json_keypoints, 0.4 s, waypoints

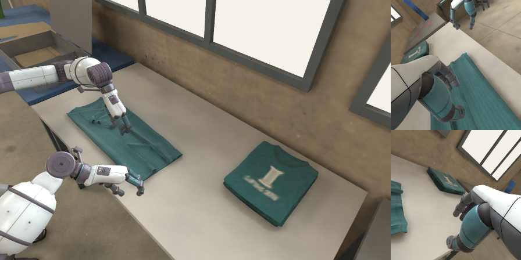R 795 -299 915, 34 -5 -94, 93 -17 34, 52, tips 21 22 153, 30 94 155, 6 94 155. L 752 59 914, -1 0 -100, -54 84 1, 52, tips 21 -22 153, 30 -94 154, 6 -94 155. Base. Camera 904 -862 1709, 16 72 -68, 98 -20 3
{"right": {"points": [755.0, -293.3, 1028.3, 762.1, -293.0, 903.3, 828.5, -304.9, 927.5], "thumb": [21.4, 22.1, 153.0], "index": [29.8, 94.2, 154.5], "middle": [5.7, 94.3, 154.6]}, "left": {"points": [752.7, 58.5, 1034.4, 732.6, 89.0, 914.7, 771.4, 28.8, 914.2], "thumb": [20.9, -22.0, 153.3], "index": [30.0, -94.0, 154.5], "middle": [5.5, -94.1, 154.6]}, "base": [0.0, 0.0, 0.000]}

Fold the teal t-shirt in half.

{"right": {"points": [769.9, -250.0, 1029.7, 764.2, -244.9, 904.3, 832.1, -268.5, 922.1], "thumb": [21.4, 20.1, 153.0], "index": [29.9, 95.8, 154.5], "middle": [5.7, 96.0, 154.6]}, "left": {"points": [826.7, 38.1, 1032.5, 806.2, 70.0, 912.6, 846.8, 7.1, 912.4], "thumb": [21.5, -19.6, 153.3], "index": [30.0, -95.9, 154.5], "middle": [5.5, -96.1, 154.6]}, "base": [0.1, 0.0, 0.000]}
